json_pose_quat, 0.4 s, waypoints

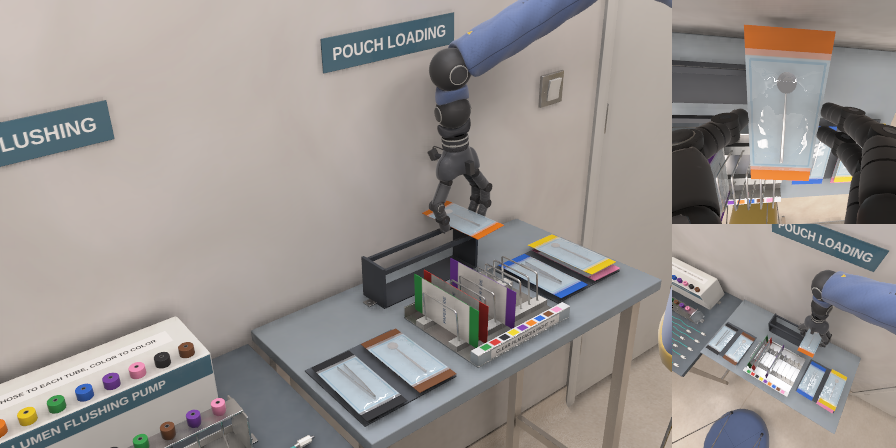R 732 -383 142, -4 -10 -99, -30 -95 11, 81, tips 0 -52 177, 15 51 178, -15 52 178. Base. Camera 21 936 859, 57 -69 -44, -79 -61 -6
{"arm": {"position": [0.732, -0.383, 0.142], "rotation": [0.053, 0.987, -0.151, -0.012], "gripper": 0.081, "thumb": [0.000, -0.052, 0.177], "index": [0.015, 0.051, 0.178], "middle": [-0.015, 0.052, 0.178]}, "base": [0.000, 0.000, 0.000]}

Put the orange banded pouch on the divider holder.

{"arm": {"position": [0.733, -0.391, 0.128], "rotation": [0.055, 0.987, -0.150, -0.010], "gripper": 0.067, "thumb": [0.000, -0.049, 0.177], "index": [0.015, 0.050, 0.178], "middle": [-0.015, 0.049, 0.178]}}
